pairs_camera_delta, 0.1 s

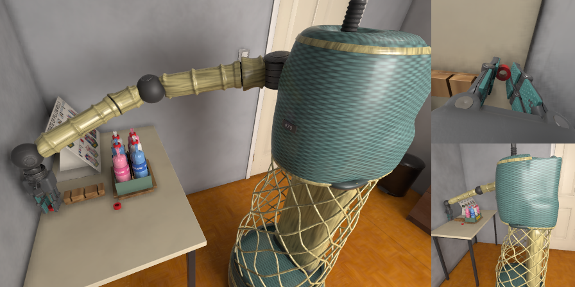R -636 238 863, -5 85 53, -97 10 -24, 25. Base. Camera 737, 5 -84 -54

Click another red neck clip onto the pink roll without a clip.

position x=+12 y=-44 z=-20 rotation rx=+0.0 ry=-0.4 rz=-0.3 grip=-10 | base forward=+0 left=+0 turn_left=+0.0
